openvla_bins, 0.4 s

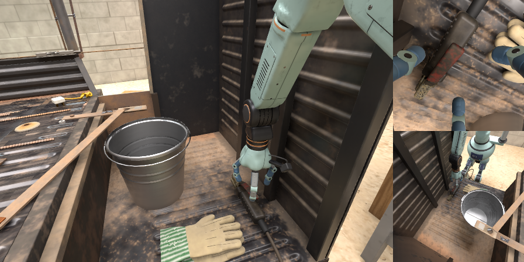R 179 172 648, 5 88 47, -96 18 -22, 84, tips 0 -50 147, 43 25 146, -43 25 146. Camera 593, -5 -88 -47

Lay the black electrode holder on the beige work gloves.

130 131 129 128 130 130 150 128 128 128 128 128 128 128 128 128
